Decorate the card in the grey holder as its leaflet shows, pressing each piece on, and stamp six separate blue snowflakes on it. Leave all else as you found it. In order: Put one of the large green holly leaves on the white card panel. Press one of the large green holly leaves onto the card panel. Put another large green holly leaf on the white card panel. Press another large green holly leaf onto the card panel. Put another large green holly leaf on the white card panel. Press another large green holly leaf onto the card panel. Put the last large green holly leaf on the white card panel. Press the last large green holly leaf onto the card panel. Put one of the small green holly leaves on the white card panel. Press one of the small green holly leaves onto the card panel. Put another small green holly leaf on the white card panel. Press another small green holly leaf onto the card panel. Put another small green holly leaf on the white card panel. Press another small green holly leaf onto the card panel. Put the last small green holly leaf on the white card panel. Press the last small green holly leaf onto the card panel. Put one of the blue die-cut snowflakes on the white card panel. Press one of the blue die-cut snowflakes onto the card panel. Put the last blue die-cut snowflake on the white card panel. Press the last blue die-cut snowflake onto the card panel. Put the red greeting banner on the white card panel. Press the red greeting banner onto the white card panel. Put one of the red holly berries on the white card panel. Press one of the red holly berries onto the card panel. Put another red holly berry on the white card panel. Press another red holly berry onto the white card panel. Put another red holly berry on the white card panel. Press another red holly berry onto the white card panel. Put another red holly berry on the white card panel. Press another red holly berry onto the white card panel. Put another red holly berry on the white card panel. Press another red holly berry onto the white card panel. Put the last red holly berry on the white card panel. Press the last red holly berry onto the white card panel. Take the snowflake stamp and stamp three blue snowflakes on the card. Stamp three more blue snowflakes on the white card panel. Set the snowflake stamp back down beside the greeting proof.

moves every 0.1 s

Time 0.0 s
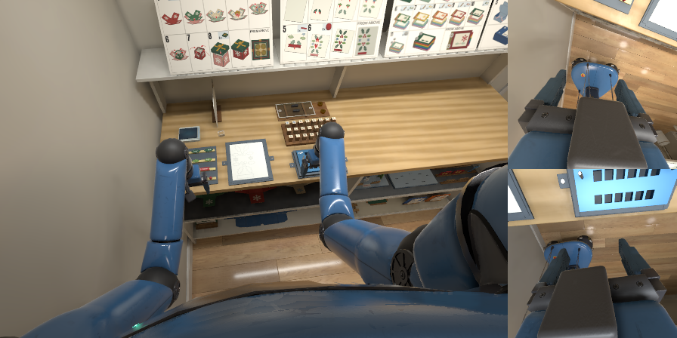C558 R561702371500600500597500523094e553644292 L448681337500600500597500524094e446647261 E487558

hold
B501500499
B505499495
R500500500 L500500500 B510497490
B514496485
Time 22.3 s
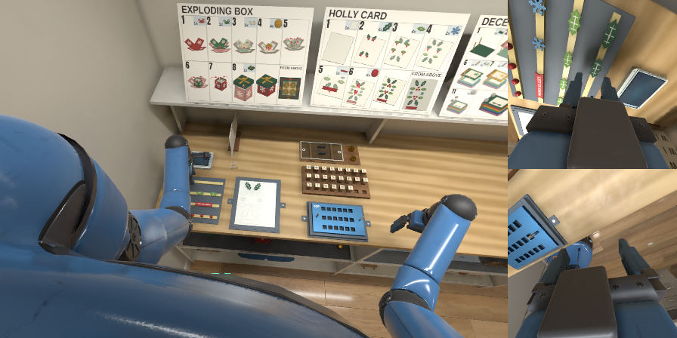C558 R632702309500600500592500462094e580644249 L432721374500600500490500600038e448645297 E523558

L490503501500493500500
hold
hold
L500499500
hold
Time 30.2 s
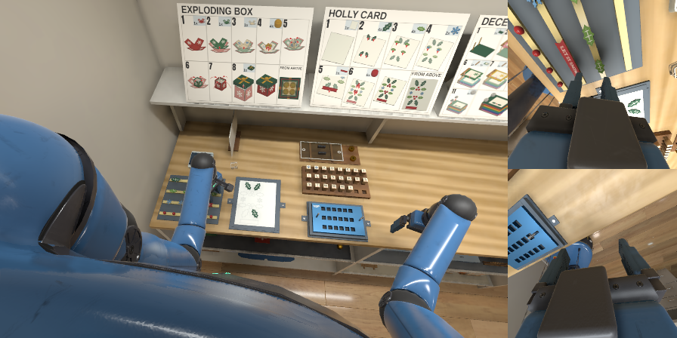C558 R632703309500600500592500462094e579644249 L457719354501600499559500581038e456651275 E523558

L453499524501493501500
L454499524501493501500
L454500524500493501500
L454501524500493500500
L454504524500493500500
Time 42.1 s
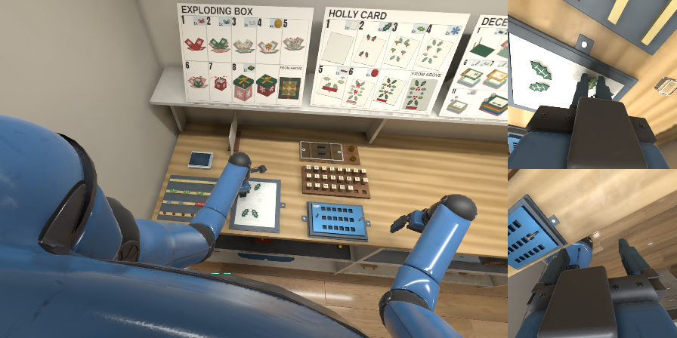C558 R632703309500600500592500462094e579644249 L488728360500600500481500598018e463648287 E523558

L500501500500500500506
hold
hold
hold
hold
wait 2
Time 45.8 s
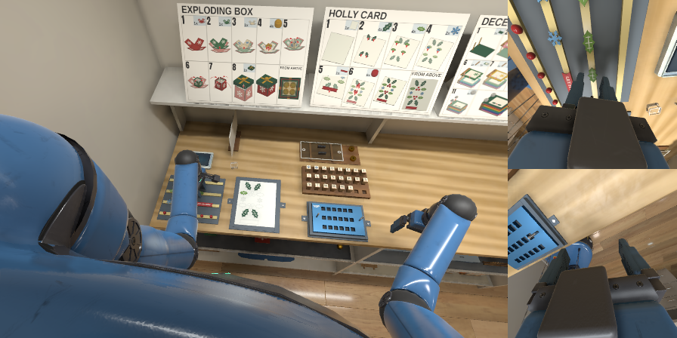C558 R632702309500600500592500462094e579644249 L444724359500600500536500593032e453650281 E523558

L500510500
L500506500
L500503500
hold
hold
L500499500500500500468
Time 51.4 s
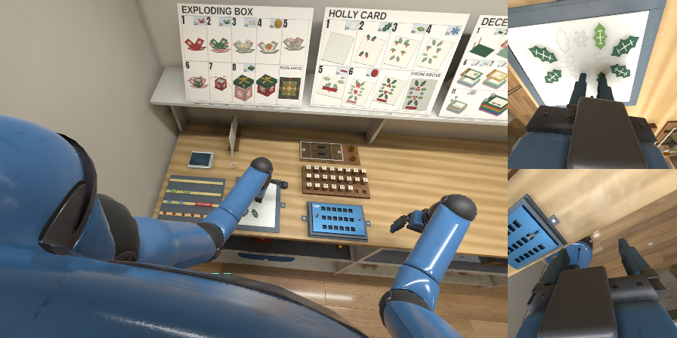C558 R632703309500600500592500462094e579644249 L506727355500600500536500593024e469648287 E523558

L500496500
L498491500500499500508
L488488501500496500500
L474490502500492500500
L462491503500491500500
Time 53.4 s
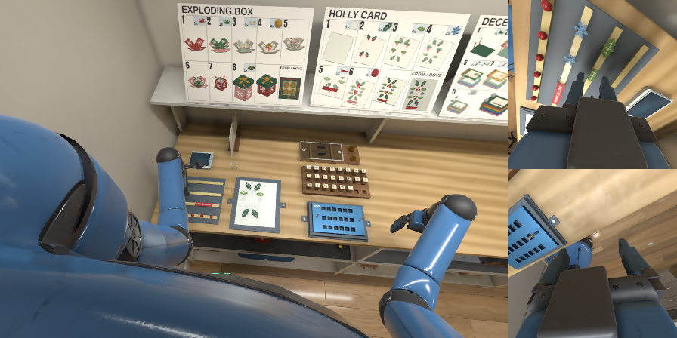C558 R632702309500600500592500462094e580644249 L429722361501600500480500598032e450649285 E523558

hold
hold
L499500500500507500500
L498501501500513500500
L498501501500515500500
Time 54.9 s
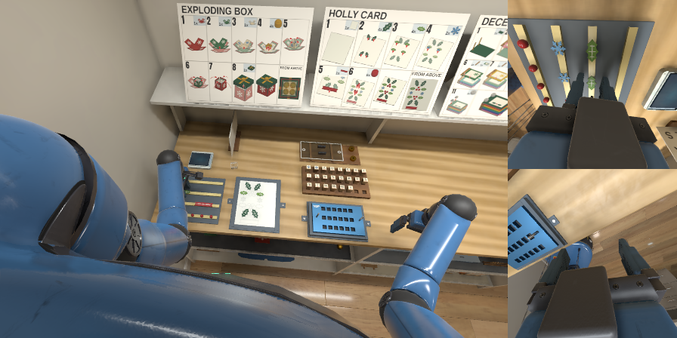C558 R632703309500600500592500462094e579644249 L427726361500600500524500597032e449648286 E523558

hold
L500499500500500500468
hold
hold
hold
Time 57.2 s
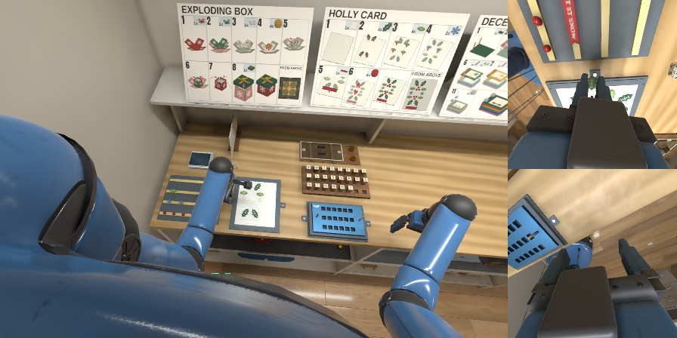C558 R632702309500600500592500462094e579644249 L476721350500600500533500594018e458651273 E523558

L534510492500502500500
L524509495500502499500
L512505498
hold
L500500500
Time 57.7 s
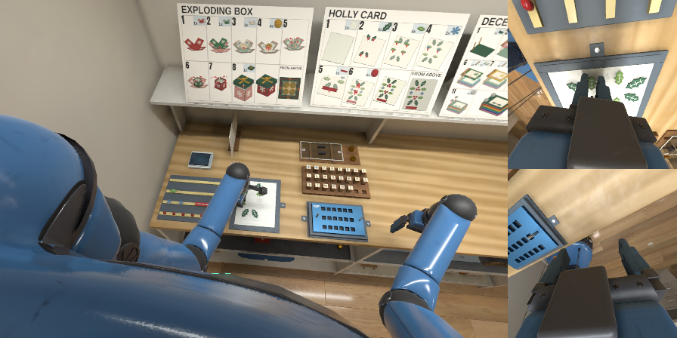C558 R632703309500600500592500462094e579644249 L487725348500600500536500593018e460651274 E523558

hold
L500500499500499500500
L500500499500493500500
L500500499500487500500
L500504499500491500500
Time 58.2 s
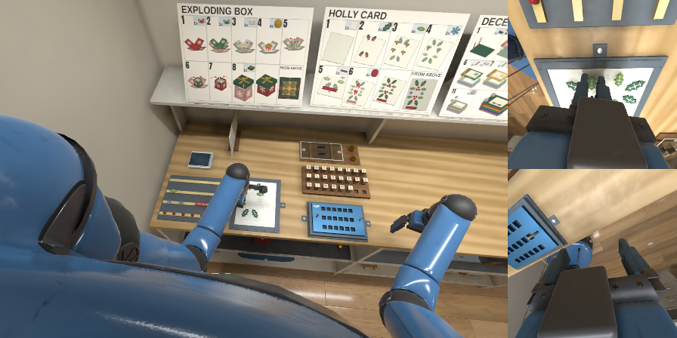C558 R632703309500600500592500462094e579644249 L487725347500600500526500597018e459651273 E523558

L500508500
L500507500
L500504500500500500510
L500502500500500500506
hold
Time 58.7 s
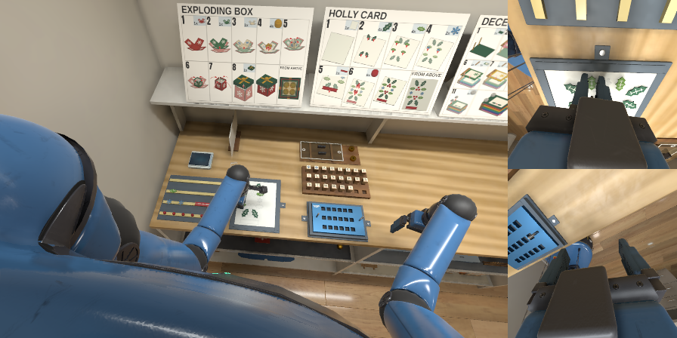C558 R632703309500600500592500462094e579644249 L487728347500600500523500597018e460651274 E523558

hold
hold
hold
hold
hold
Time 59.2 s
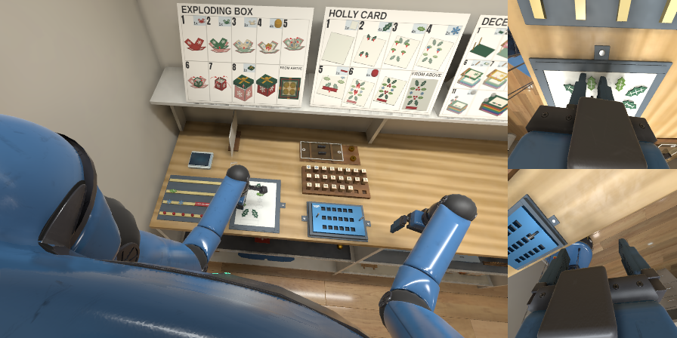C558 R632703309500600500592500462094e579644249 L487728347500600500523500597024e460651274 E523558

L500495499
L500492501
L502495508
L503500514
L502504510
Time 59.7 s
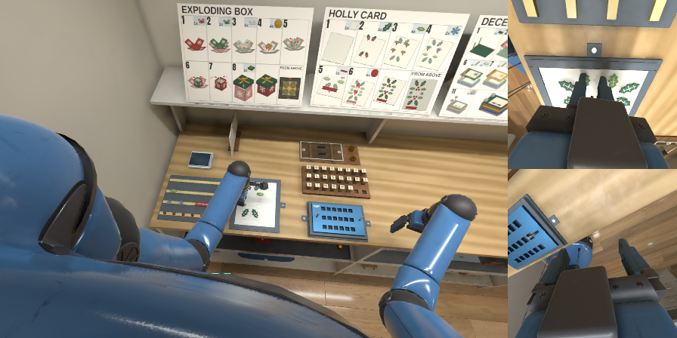C558 R632702309500600500592500462094e579644249 L488726351500600500523500597024e461651277 E523558

L501506504
hold
hold
hold
L500503500
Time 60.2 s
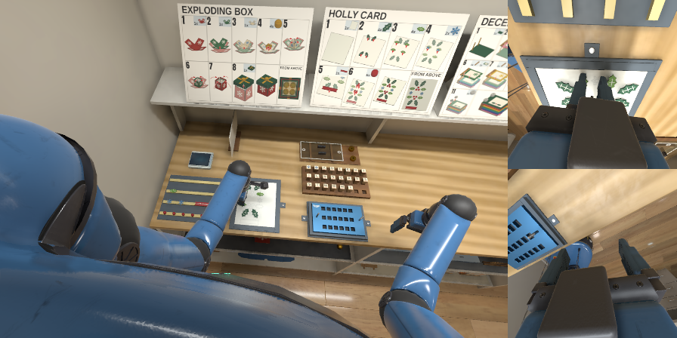C558 R632702309500600500592500462094e580644249 L488727352500600500523500597024e461650279 E523558

hold
hold
L500496500
L498491500500499500508
L488489502500496500500
L476490504500493500500
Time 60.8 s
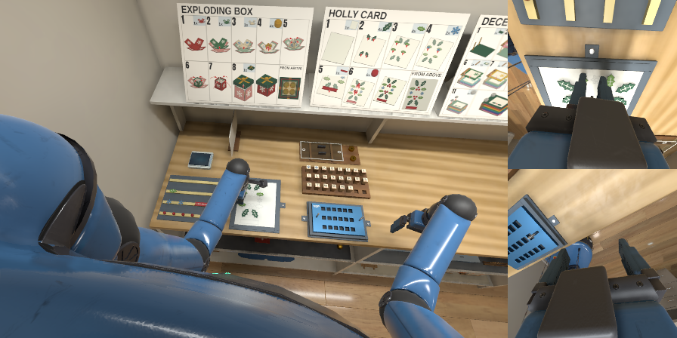C558 R632703309500600500592500462094e579644249 L485724352500600500521500598024e460651277 E523558

L465490506500491500500
L458491506500491500500
L455493507500491500500
L455495507500491500500
L455496507500492501500
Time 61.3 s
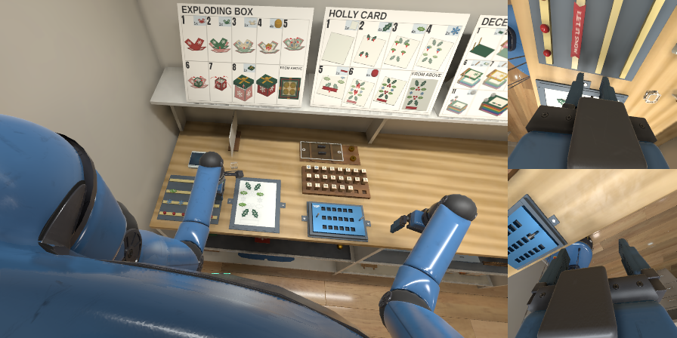C558 R632702309500600500592500462094e580644249 L463720355501600500504500600032e457651276 E523558

L455497508500492501500
L455498508500491501500
L454499507500491501500
L454500507500492501500
L455501508500492500500
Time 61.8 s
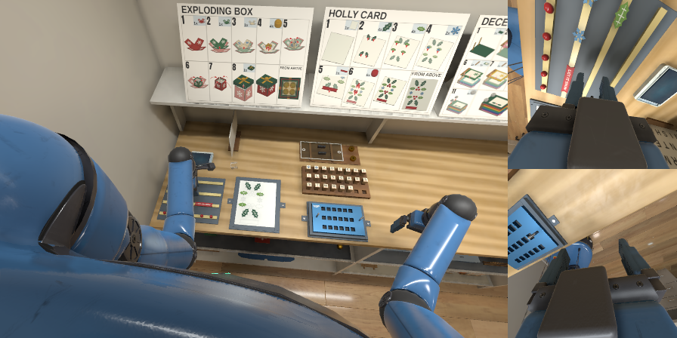C558 R632703309500600500592500462094e579644249 L437719359500600500487501599032e452650282 E523558

L455504508501491500500
L457506507500491501500
L465506505500493501500
L475505504500494501500
L487502502
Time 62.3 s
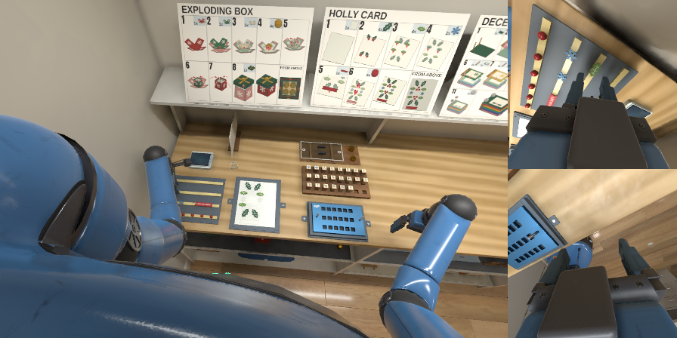C558 R632702309500600500592500462094e580644249 L417722362500600500472500596032e445647289 E523558

hold
hold
hold
L499506499500504500500
L499512498500507500500
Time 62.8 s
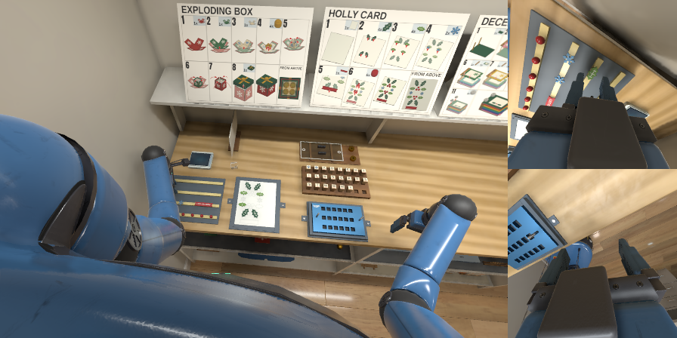C558 R632703309500600500592500462094e579644249 L415723362500600500474500597032e444647290 E523558

L499510499501505500500
L499506500
L500503499500500500500
hold
hold
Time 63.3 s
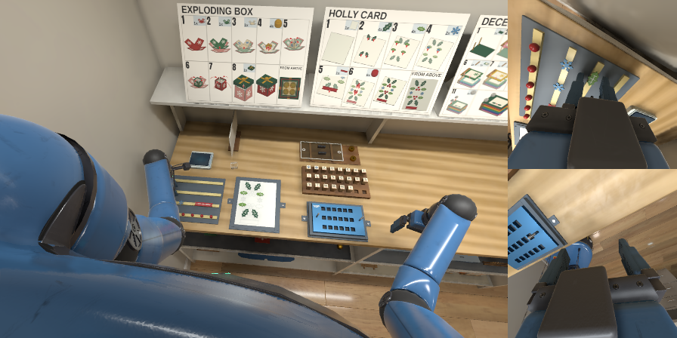C558 R632703309500600500592500462094e579644249 L415726362500600500479500598032e444647290 E523558

L500500500500500500468
hold
hold
L500499500
hold
hold
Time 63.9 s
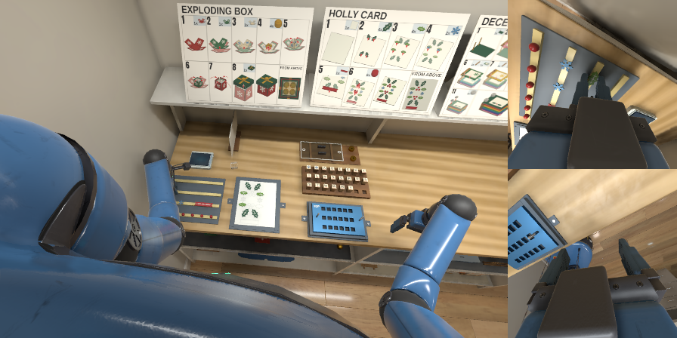C558 R632702309500600500592500462094e579644249 L415726362500600500479500598018e444647290 E523558

hold
hold
L500494500
L502488500
L513488497
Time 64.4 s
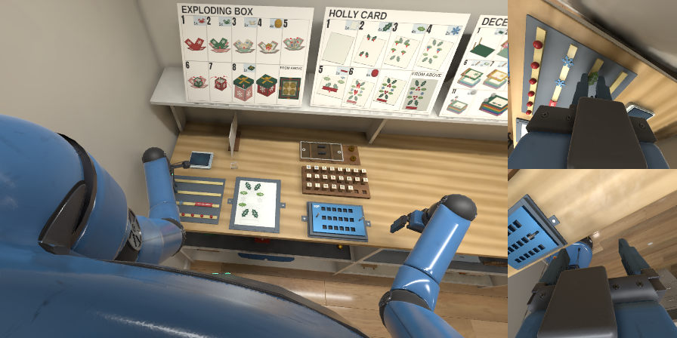C558 R632702309500600500592500462094e580644249 L416723362500600500479500598018e445647289 E523558

L526491494
L539492493
L547493492
L550495491
L550497490
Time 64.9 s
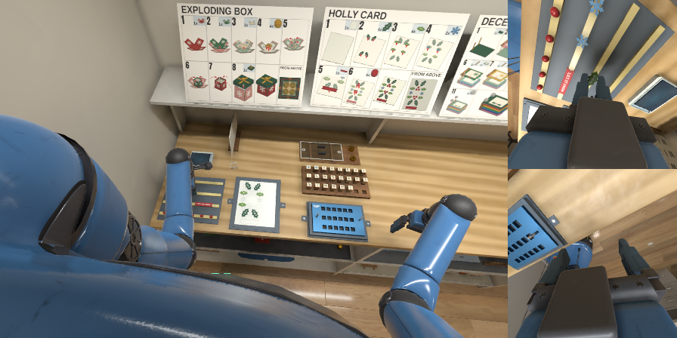C558 R632703309500600500592500462094e579644249 L440719358499600500479500598018e452650280 E523558

L550498490500501499500
L550499491
L550501491
L551501491
L551501491
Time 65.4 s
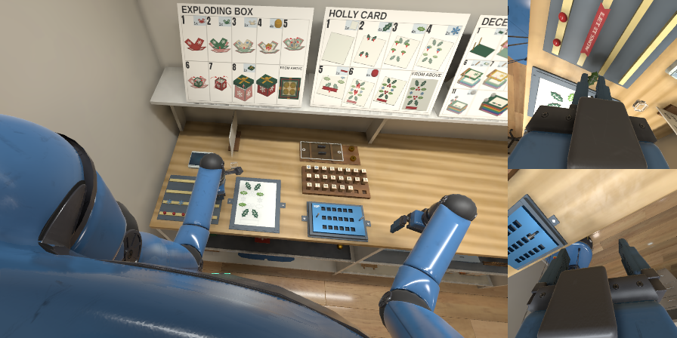C558 R632702309500600500592500462094e579644249 L469719353499600500479500598018e457651274 E523558

L550502491
L550504491
L551505492
L551507492500501499500
L549508492
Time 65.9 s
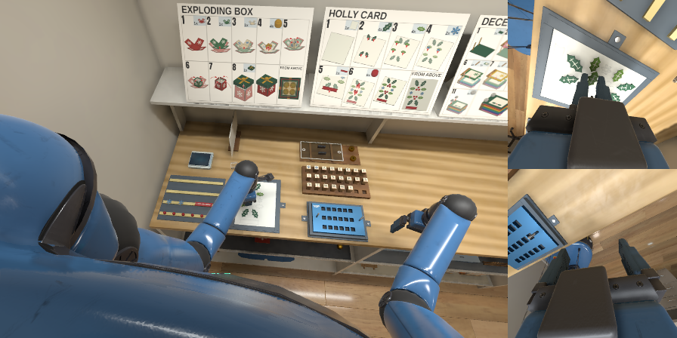C558 R632702309500600500592500462094e579644249 L497722348500600500480500598018e462651276 E523558

L540508493
L528507495
L515504498
hold
hold
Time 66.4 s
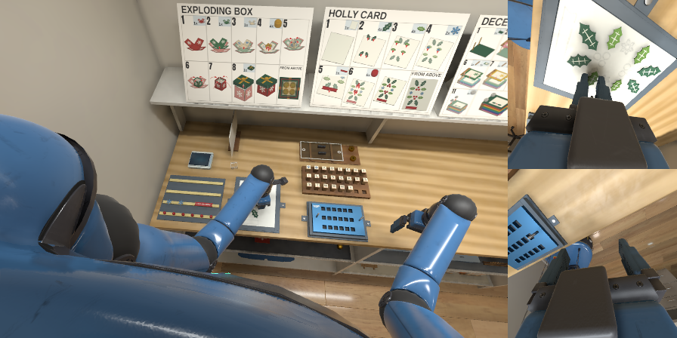C558 R632703309500600500592500462094e579644249 L507725346500600500480500598018e465650279 E523558

hold
L500500500
hold
L500504500
L500508500
L500507500
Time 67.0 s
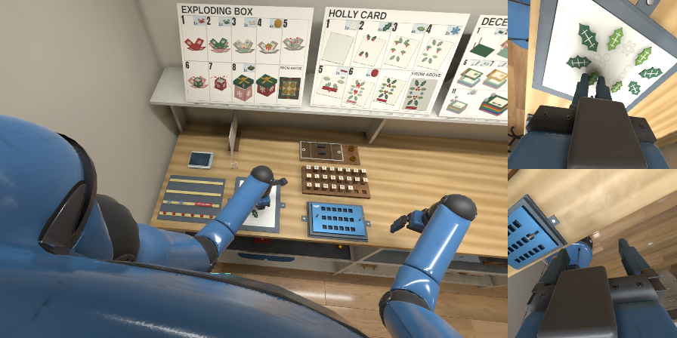C558 R632703309500600500592500462094e579644249 L507727346500600500480500598018e466650279 E523558

L500504500500500500510
L500502500500500500506
hold
hold
hold
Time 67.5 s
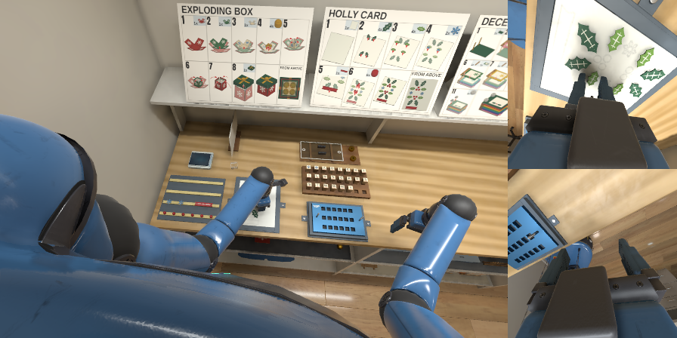C558 R632703309500600500592500462094e579644249 L507728346500600500480500598024e466650280 E523558

hold
hold
hold
L500495500
L500492499
L502495492
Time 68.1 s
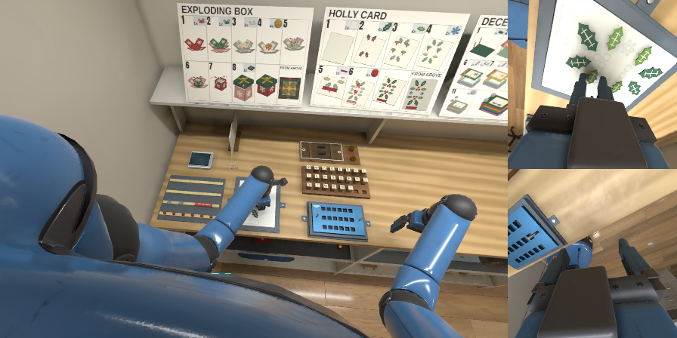C558 R632703309500600500592500462094e579644249 L507726346500600500480500598024e466650279 E523558

L503500485
L502504489
L500506496
L500504500
hold
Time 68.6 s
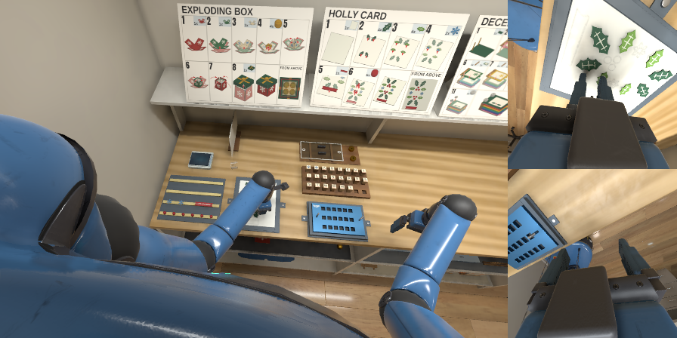C558 R632702309500600500592500462094e579644249 L508727342500600501480499598024e465650277 E523558

hold
L500497500
L498491500499502500509
L492489501499508500500
L484492502500515500500
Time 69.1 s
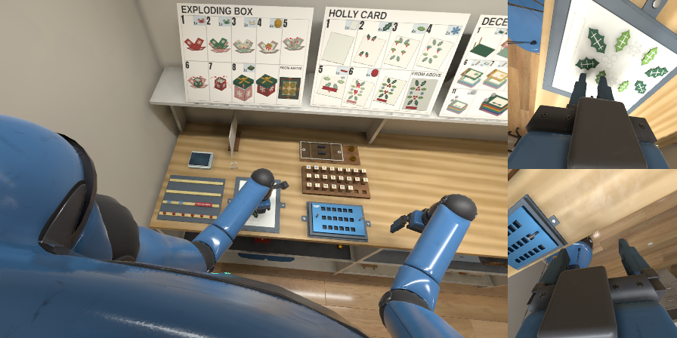C558 R632703309500600500592500462094e579644249 L506724342500600500486500599024e464651275 E523558

L476493502500518500500
L471493502500519500500
L470494502500519500500
L470496502500519500500
L469496503500519501500
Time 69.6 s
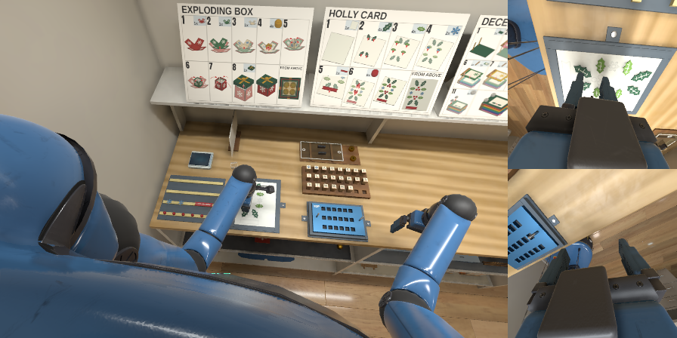C558 R632702309500600500592500462094e580644249 L491721343501600500522500598033e459652271 E523558

L469497503500519501500
L470497503500518500500
L469498502500518500500
L470498502500519501500
L470498503500519501500
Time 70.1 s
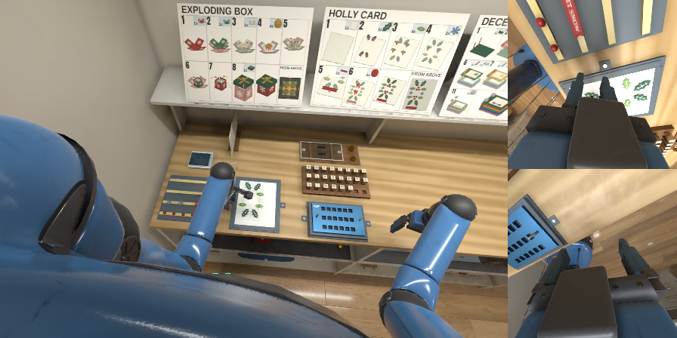C558 R632702309500600500592500462094e579644249 L474719344500600500555500583033e457652267 E523558

L469499503500519500500
L469499502500519500500
L470499502500519501500
L470500502500519501500
L470500503500519500500
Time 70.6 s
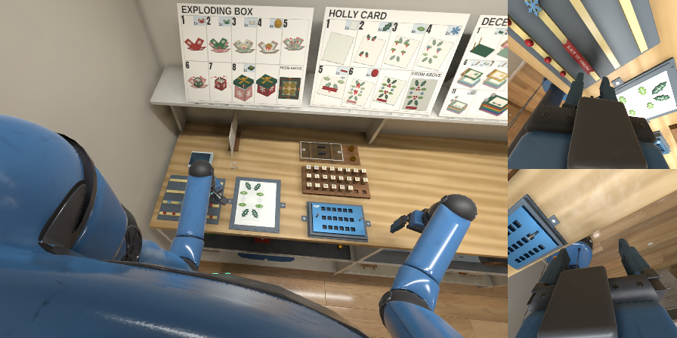C558 R632703309500600500592500462094e579644249 L457719346500600500582500558033e456652267 E523558

L470500503500518500500
L469500503500518501500
L469501503500519501500
L470502503500519500500
L470503502500519500500
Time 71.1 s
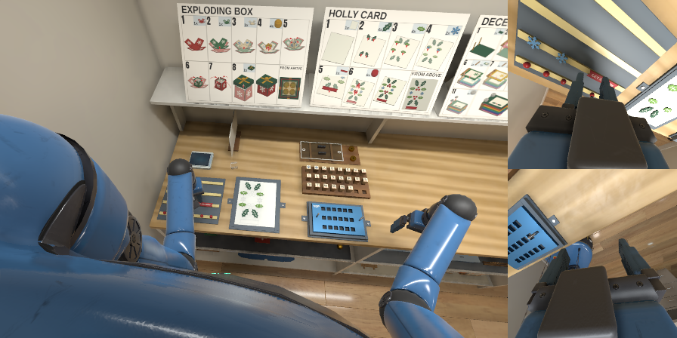C558 R632703309500600500592500462094e579644249 L439720347501600499597500525033e454652270 E523558

L469504502500519501500
L470504503500518501500
L476504502500516500500
L483504501500513500500
L492502501500508501500
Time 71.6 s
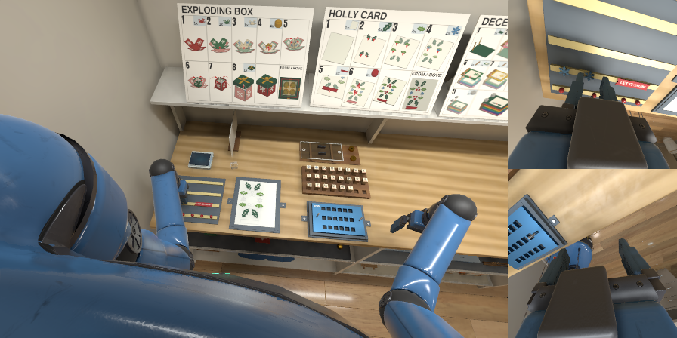C558 R632702309500600500592500462094e580644249 L425722348501600499600499493033e451651274 E523558

L498500500
hold
hold
L500506500500499500500
L500511499
